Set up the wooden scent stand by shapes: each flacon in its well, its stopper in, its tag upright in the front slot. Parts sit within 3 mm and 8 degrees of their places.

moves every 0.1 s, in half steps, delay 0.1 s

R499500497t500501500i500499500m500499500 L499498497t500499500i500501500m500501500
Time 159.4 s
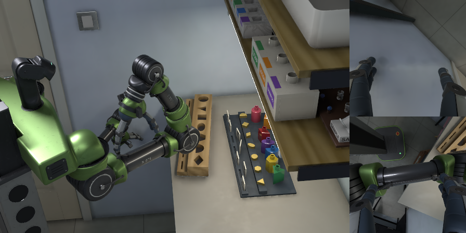C536 R456738558499600499578501562126t500425646i512574647m488574647e492762587 L421886725525588541428545448126t500575645i512426647m488426647e371838640

R497498501501502503500t500509500i500491500m500491500 L503500491500504500500t500491500i500509500m500509500
R493494508499504508500t500512500i500488500m500488500 L510504478500510500500t500488500i500512500m500512500
R489488519500510517500t500511500i500489500m500489500 L519508458501520503500t500489500i500511500m500511500
R485484531500514523500t500510499i500490499m500490499 L527512437501530504500t500489500i500511500m500511500
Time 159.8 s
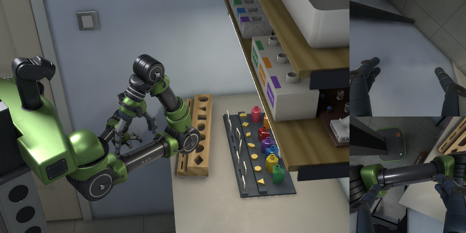C536 R456737559497600499579503561112t500435646i512564647m488564647e492762587 L422886723526588540426545450112t500565646i512436647m488436647e371838639

R483478543500518530500t500511500i500489500m500489500 L532514418501538504500t500489500i500511500m500511500
R481474553500522534500t500511500i500489500m500489500 L533518403501544504500t500489500i500511500m500511500
R482472562502524537500t500512500i500488500m500488500 L530518398502546507500t500489500i500511500m500511500
R486470567503526539500t500511500i500489500m500489500 L526516397502548507500t500489500i500511500m500511500
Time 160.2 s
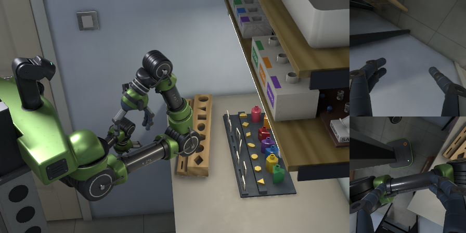C536 R453733566480598500584517552087t500447646i512551647m488551647e492765587 L427889709532588534416543468087t500553646i512449647m488449647e369841632

R491470573504528537500t500511500i500489500m500489500 L519514399502550507500t500489500i500511500m500511500
R496470577504530537500t500504500i500497500m500497500 L512512400500550506500t500497500i500503500m500503500
R500472583504532536500t500515498i500488499m500488499 L507512403501550509500t500486498i500511499m500511499
R505474587504532536500t500503500i500497500m500497500 L502510405501548509500t500498500i500502500m500502500
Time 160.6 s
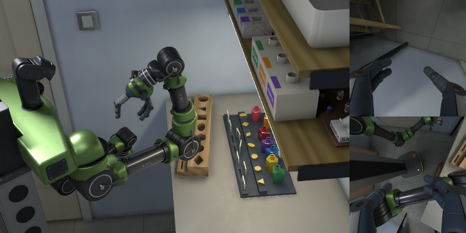C536 R451728579459591506585536538066t500458646i512541647m488541647e492769586 L431892692536590525408539494067t500543646i512458647m488458647e363843623

R510476591503534533500t500515497i500487498m500487498 L497508408501548509500t500485498i500512499m500512499
R515478595504534531500t500496500i500502500m500502500 L491506412501548509500t500503500i500499500m500499500
R520480599504536529500 L487504417500548511500t500503500
R525484602504538529500t500492501 L482502419502548511500
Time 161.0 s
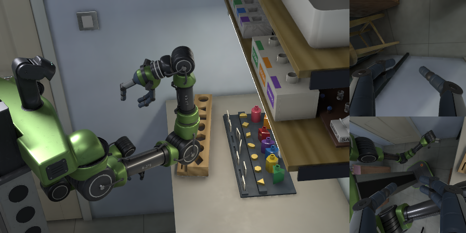C536 R453724595445582517583551522050t500466644i512534646m488534646e492772585 L430893676537592516408534520052t500534645i512465646m488465646e356844615

R530488606504540529500 L478502424502548511500
R535492608503540527500 L475500427502548513500
R539496612505542523500 L473498433502548513500
R542502615503542520500 L470496436502548513500
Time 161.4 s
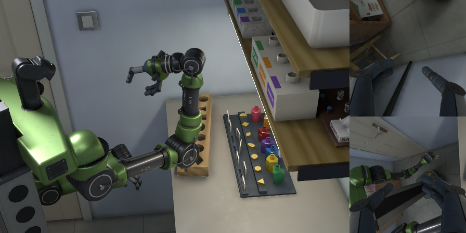C536 R458722614437572531576565505060t500461645i512538646m488538646e491776584 L427894663533594507415527546059t500539645i512462646m488462646e349844610

R545506618503544520500 L466496441503546514500
R549510619504544518500 L464496447503546514500
R549514619505546517500 L464494453505546517500
R549518619506546513500 L462494459505546517500
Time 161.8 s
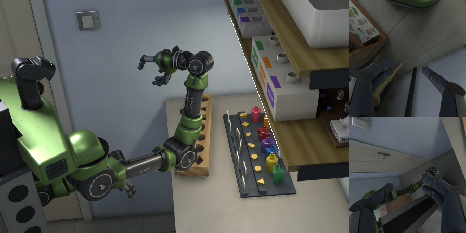C536 R466724634439564547567573488060t500461645i512538646m488538646e489780585 L421893653526597500429519568059t500539645i512462646m488462646e341843608

R546518621505546510500 L460492464504546518500
R543518622506546508500 L460490471506546519500
R540516619507546509500 L459490477506544519500
R538514613507544509500 L461490484506540519500
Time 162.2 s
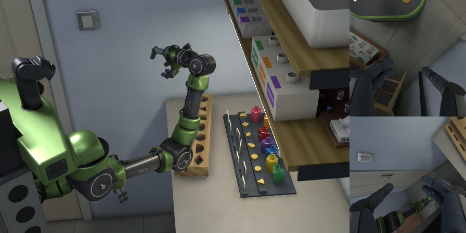C536 R475727655450559563557577473060t500461645i512538646m488538646e485783587 L414892647515599498448510585059t500539645i512462646m488462646e334842606

R534510599506538508500 L467490492506536519500
R530508581504532508500 L474492497507530517500
R525508560504526506500 L478492501505522515500
R519506541502518505500 L485494501503516510500
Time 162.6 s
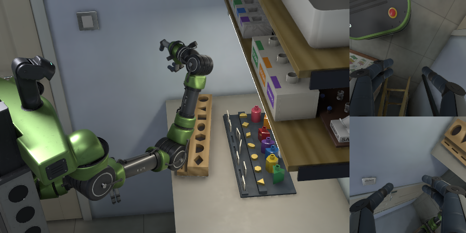C536 R481729672462556574547581463060t500461645i512538646m488538646e481785591 L409891646504600500466502594059t500539645i512462646m488462646e330841606

R513504524501512503500 L491496501502510507500
hold
hold
R499498497
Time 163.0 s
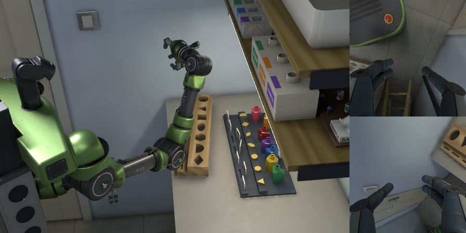C536 R484730677466555577543582461060t500461645i512538646m488538646e479786592 L407890646500600501472499596059t500539645i512462646m488462646e329841606

hold
L500498500
hold
hold
R497496497
R498496495
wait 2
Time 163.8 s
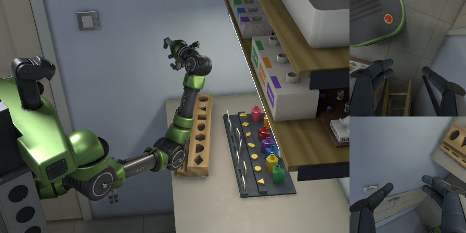C536 R483730677466555577543582461060t500461645i512538646m488538646e479786592 L407890646500600501472499596059t500539645i512462646m488462646e329841606

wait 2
R498496499
R498492499e500494500 L498492499e500494500
R499484497e500486500 L498486499e500486500
R499476497e501478498 L499476497e500476500
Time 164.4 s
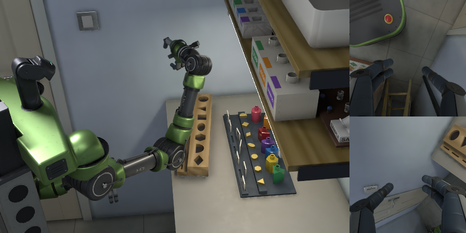C536 R483730677466555577543582461060t500461645i512538646m488538646e479785592 L407890646500600501472499596059t500539645i512462646m488462646e329841606

R497468497e501470498 L501468498e502468501
R499460497e500462500 L501460498e502460501
R499452497e500454500 L500452500e502454501
R499444497e502448501 L498446499e502450501
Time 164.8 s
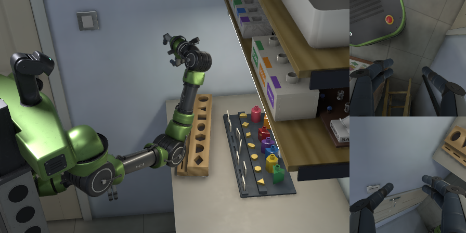C536 R483725677466555577543582461060t500461645i512538646m488538646e479781592 L407885646500600501472499596059t500539645i512462646m488462646e329836606

R499436497e502442501 L498438499e502448501
R499436497e501440503 L498436499e502448501
R499438497e502442501 L501438498e502448501
R499444497e500446500 L501444498e502448501
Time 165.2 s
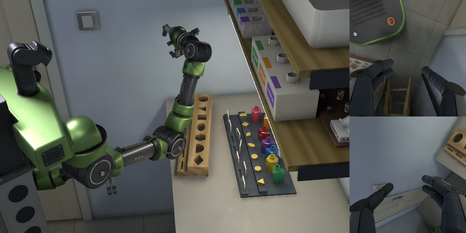C536 R483715676466554577543582461060t500461645i512538646m488538646e479771592 L407875646500600501472499596059t500539645i512462646m488462646e329827606

R499446497e500448500 L501446498e502448501
R499448497e500450500 L498448499e500448500
R498446499e500448500 L498446499e502448501
R498444499e500448500 L498446499e502448501
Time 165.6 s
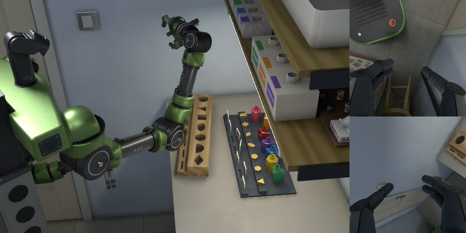C536 R484706676466555577543581461060t500461645i512538646m488538646e479762592 L407866646500600501472499596059t500539645i512462646m488462646e329819606

R498446499e500448500 L501446498e502448501
R497448497e501450498 L501448498e502448501
R497448497e501450498 L501446498e502448501
R499446497e501450498 L498448499e500448500
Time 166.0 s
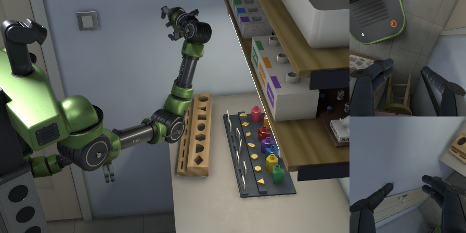C536 R483697677466555577543582461060t500461645i512538646m488538646e479753592 L407857646500600501472499596059t500539645i512462646m488462646e329810606

R499446497e501448498 L498448499e500448500
R499444497e500446500 L498446499e500448500
R499446497e500448500 L501446498e502448501
R499446497e500448500 L501446498e502448501
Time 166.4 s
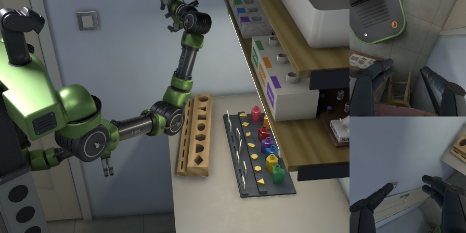C536 R483688677466555577543582461060t500461645i512538646m488538646e479744592 L407848646500600501472499596059t500539645i512462646m488462646e329801606

R499448497e501450498 L501448498e502448501
R499448497e501450498 L498448499e500448500
R499448497e501450498 L498448499e500448500
R497448497e500450500 L498448499e500448500
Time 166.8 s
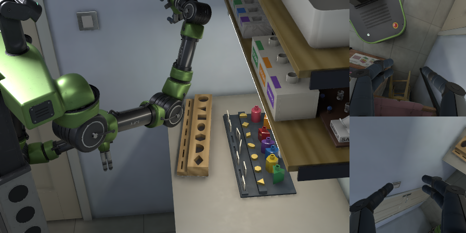C536 R483679677466555577543582461060t500461645i512538646m488538646e479735592 L407839646500600501472499596059t500539645i512462646m488462646e329792606

R497444497e500446500 L499444497e502448501
R499444497e500446500 L499446497e502448501
R499446497e500448500 L499446497e502448501
R499446497e500448500 L500446500e502448501
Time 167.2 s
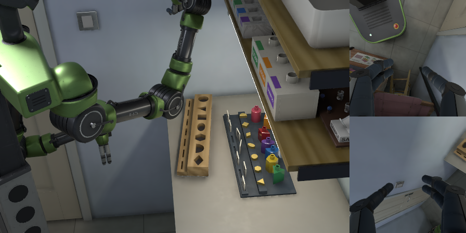C536 R483670677466555577543582461060t500461645i512538646m488538646e479726592 L407830646500600501472499596059t500539645i512462646m488462646e329783606

R499448497e501448498 L500448500e502448501
R499444497e500446500 L500446500e502448501
R499444497e500446500 L499446497e502448501
R497444497e500446500 L499444497e502448501
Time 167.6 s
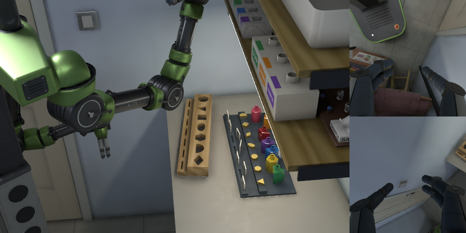C536 R483661677466555577543582461060t500461645i512538646m488538646e479717592 L407821647500600501472499596059t500539645i512462646m488462646e329774606

R497446497e500448500 L499446497e502448501
R497448497e500450500 L499448497e502448501
R499446497e500448500 L499448497e502448501
R499446497e500448500 L499446497e502448501
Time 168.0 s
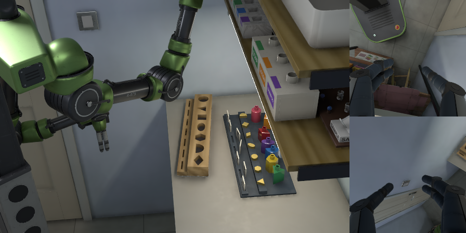C536 R483652677466555577543581461060t500461645i512538646m488538646e479708592 L407812646500600501472499596059t500539645i512462646m488462646e329765606

R499446497e501448498 L498446499e502448501
R499446497e501448498 L498446499e503448499
R499446497e500448500 L500448500e503448499
R499446497e500448500 L501446498e502448501
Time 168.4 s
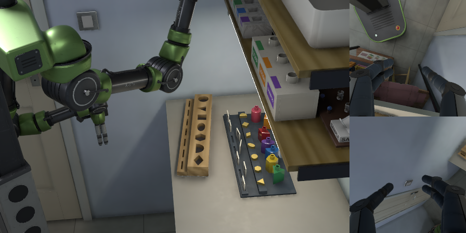C536 R483644677466555577543582461060t500461645i512538646m488538646e479700592 L407803646500600501472499596059t500539645i512462646m488462646e329756606

R497448497e501450498 L501450498e502448501
R497454497e499454497 L499454497e500448500
R497462497e497460497 L499462497e500450500
R499470497e499470497 L499470497e500462500
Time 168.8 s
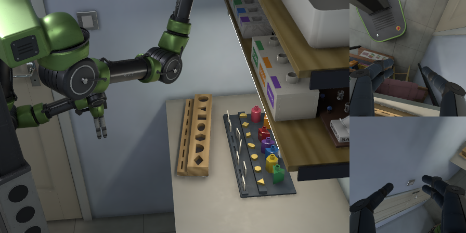C536 R483635677466555577543582461060t500461645i512538646m488538646e479691592 L407795646500600501472499596059t500539645i512462646m488462646e329747606

R499478497e501478498 L499480497e502476501
L498488499
hold
hold
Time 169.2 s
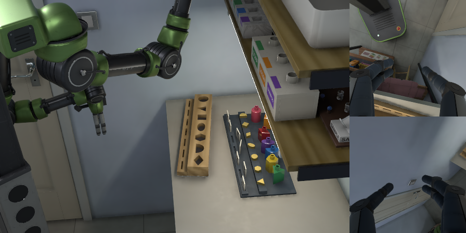C536 R483631677466555577543582461060t500461645i512538646m488538646e479687592 L407791646500600501472499596059t500539645i512462646m488462646e329742606

hold
R502512501503502503500
R509532505508504507500
R517564512512510513500
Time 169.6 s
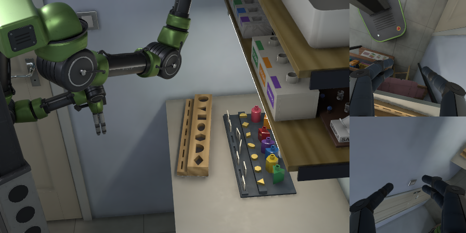C536 R484632677466554577542582461060t500461645i512538646m488538646e479687592 L407791647500600501472499596059t500539645i512462646m488462646e329742606

R526590516517514519500
R531614515522518523500
R533626510525524526500
R533632501524528528500
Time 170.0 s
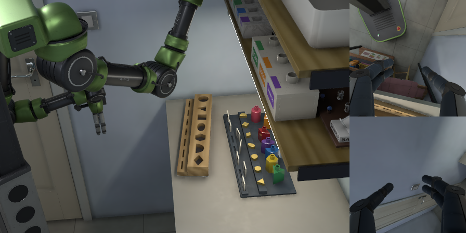C536 R488647680468542585530590467060t500461645i512538646m488538646e475701586 L407791647500600500472499596059t500539645i512462646m488462646e329742606

R531632492523532530500
R529628483519532530500
R528626476517534529500
R529620468515536529500
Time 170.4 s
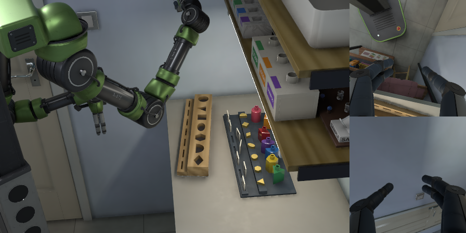C536 R494669679478526594509597475060t500461645i512538646m488538646e463722573 L407791646500600501472499596059t500539645i512462646m488462646e329742606

R531616462513538528500
R531612454509538529500
R532608448504540529500
R532606441503540529500
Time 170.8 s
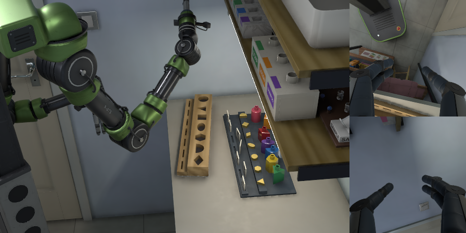C536 R500689673496517598488598483060t500461645i512538646m488538646e450734559 L407791646500600500472499596059t500539645i512462646m488462646e329742606

R533604437501540528500
R533604433499540527500
R533602431496540528500
R533600427494540528500
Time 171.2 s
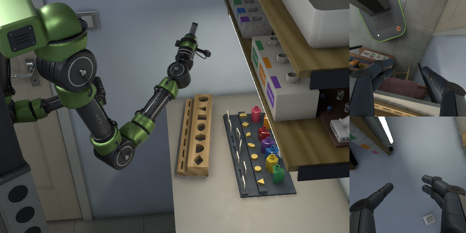C536 R506707662516518597468594488060t500461645i512538646m488538646e439741546 L407791646500600501472499596059t500539645i512462646m488462646e329742606

R532598422492540527500
R529600419490538528500
R528598417487538529500
R527596414485538529500
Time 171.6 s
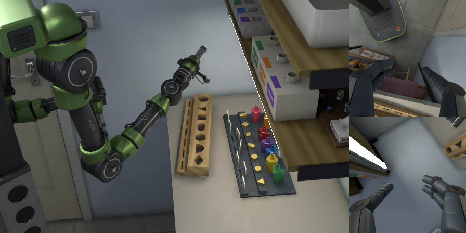C536 R512724649534526590451587493060t500461645i512538646m488538646e430744536 L407791646500600501472499596059t500539645i512462646m488462646e329742606

R525594411484538528500
R524594409484538528500
R521592406482536527500
R519590405482536527500
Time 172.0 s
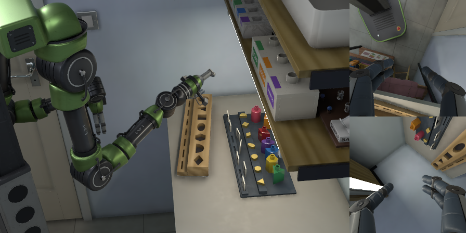C536 R517741634547541579436577498060t500461645i512538646m488538646e423745528 L407791646500600501472499596059t500539645i512462646m488462646e329742606

R515588404481534529500
R512584402481534529500
R508584401478534531500
R504580400478532531500
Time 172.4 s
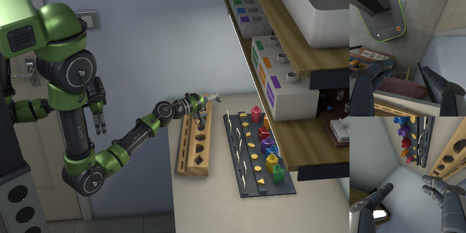C536 R520756617553557563424565504060t500461645i512538646m488538646e418745522 L407791646500600501472499596059t500539645i512462646m488462646e329742606

R502576401477532530500
R499572397478530531500
R494568398478530532500
R492564397478530532500
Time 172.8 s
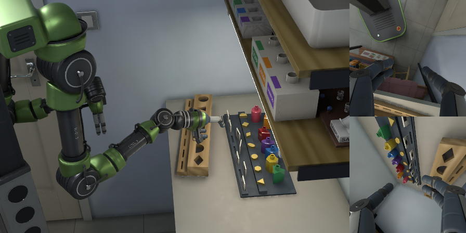C536 R520770600551573545415552512060t500461645i512538646m488538646e414745519 L407791646500600501472499596059t500539645i512462646m488462646e329742606

R488560398478530532500
R486556397480530533500
R483552398479528535500
R481546398481528536500
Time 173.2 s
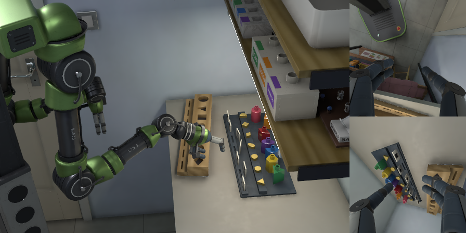C536 R518780582542586528410537521060t500461645i512538646m488538646e411744518 L407791646500600501472499596059t500539645i512462646m488462646e329742606

R477542398481528536500
R475536398481528536500
R473530399482528538500
R473522403485526537500
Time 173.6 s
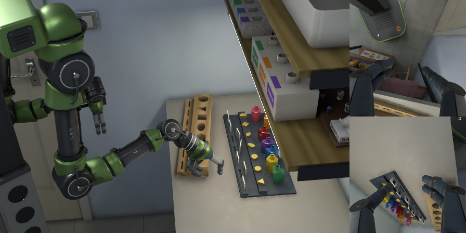C536 R514788565526596512408521533060t500461645i512538646m488538646e410744519 L407791646500600501472499596059t500539645i512462646m488462646e329742606

R474516412487524536500
R476510425489520530500
R480506438491518524500
R483502452493512519500
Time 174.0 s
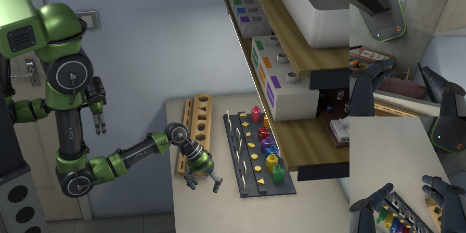C536 R509791550507600503411505545060t500461645i512538646m488538646e411745522 L407791646500600501472499596059t500539645i512462646m488462646e329742606

R489500466495510513500
R492500480
hold
hold
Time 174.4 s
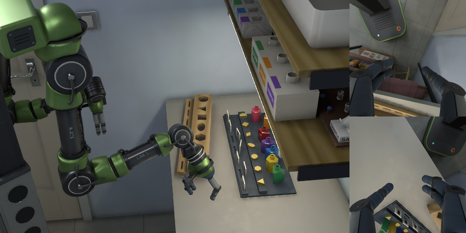C536 R507791545500600501413500549060t500461645i512538646m488538646e412745523 L407791646500600501472499596059t500539645i512462646m488462646e329742606

hold
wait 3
R499500502
hold
hold
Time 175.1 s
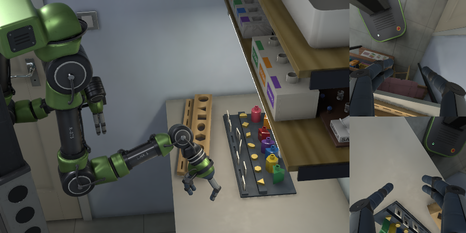C536 R507791545500600500413500550060t500461645i512538646m488538646e412745523 L407791646500600501472499596059t500539645i512462646m488462646e329742606

hold
hold
B506503499
B515508497
B527515494
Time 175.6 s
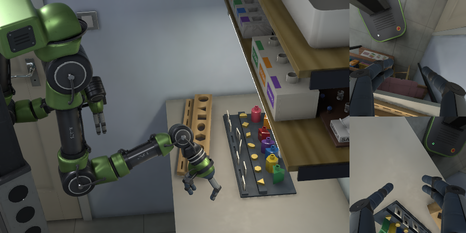C536 R508791545500600501413500550060t500461645i512538646m488538646e413745523 L408791647500600501472499596059t500539645i512462646m488462646e330742607

B537520492
B546525491
B552528490
B557531489
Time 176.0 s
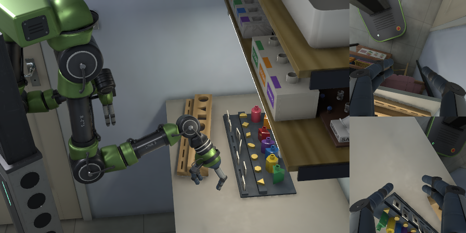C536 R515791560500600501414500552060t500461645i512538646m488538646e418745537 L417791664500600501474499597059t500539645i512462646m488462646e337742623

B559532488
B558531488
B556530489
B551527490
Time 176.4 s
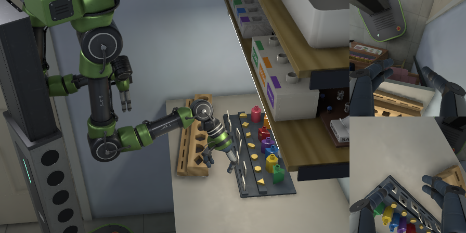C536 R526791581500600500416500555060t500461645i512538646m488538646e429745561 L432791688500600500478500597059t500539645i512462646m488462646e350742649

B545524491
B536519492
B527515494
B515509497
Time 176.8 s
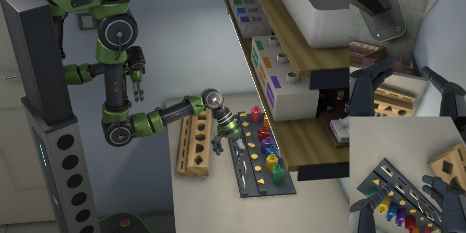C536 R535791595500600500418500557060t500461645i512538646m488538646e437745580 L444791705500600500480500598059t500539645i512462646m488462646e361742670

hold
hold
hold
hold
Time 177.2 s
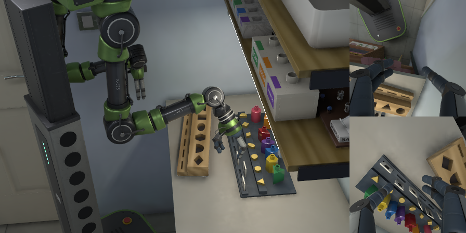C536 R535791597500600500418500557060t500461645i512538646m488538646e439745583 L444791707500600501480499598059t500539645i512462646m488462646e363742674

hold
hold
hold
hold
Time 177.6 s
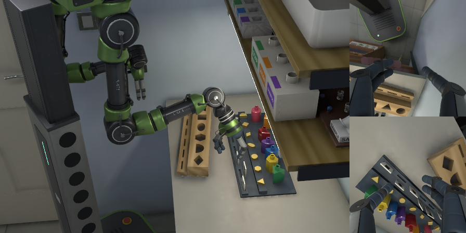C536 R536791597500600500418500557060t500461645i512538646m488538646e439745583 L445791707500600501480499598059t500539645i512462646m488462646e364742674

hold
R513500500t500503500i500498500m500498500
R534502506t500504500i500497500m500497500
R567506515t500514498i500490499m500490499
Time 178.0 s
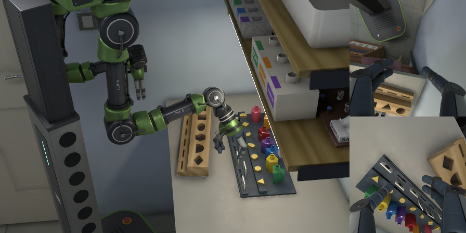C536 R537791597500600501418500557058t500462645i512537646m488537646e440745584 L445791707500600501480499598059t500539645i512462646m488462646e364742674

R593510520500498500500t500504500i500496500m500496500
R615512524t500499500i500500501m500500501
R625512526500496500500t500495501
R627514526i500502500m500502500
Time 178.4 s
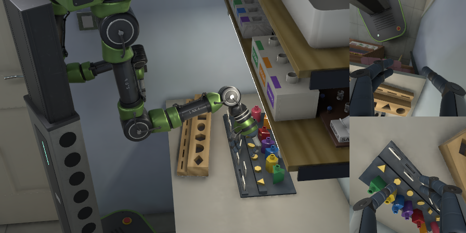C536 R553794601499600500417499556049t500467645i512533647m488533647e453745587 L445791707500600501480499598059t500539645i512462646m488462646e364742674

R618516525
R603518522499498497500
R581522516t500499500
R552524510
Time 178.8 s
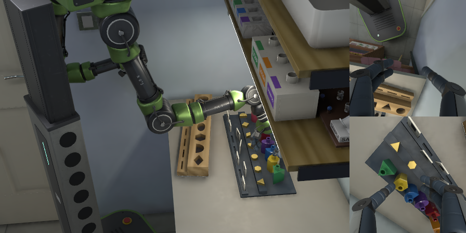C536 R572797605499600500416499555052t500465645i512534647m488534647e473742592 L445791707500600501480499598059t500539645i512462646m488462646e364742674

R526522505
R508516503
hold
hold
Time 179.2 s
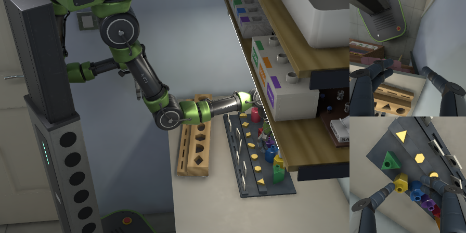C536 R578801606500600500416500555052t500465645i512534646m488534646e480740594 L445791707500600501480499598059t500539645i512462646m488462646e364742674

hold
R502498501500494500500
R508498501500488500500
R513498500500478500500
